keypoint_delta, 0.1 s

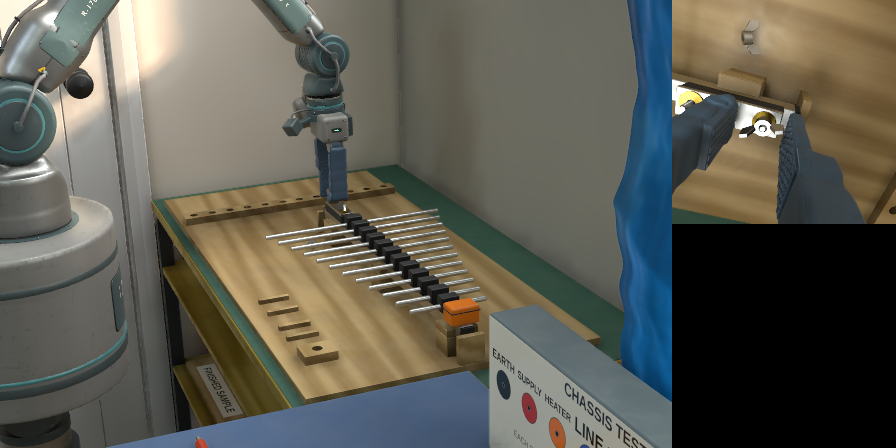R -39 611 1923, 1 100 -1, -31 1 95, 37. Base. Camera 707, -2 33 94, 100 5 0

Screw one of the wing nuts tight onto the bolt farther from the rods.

R496500495508500524490499478 B500500500
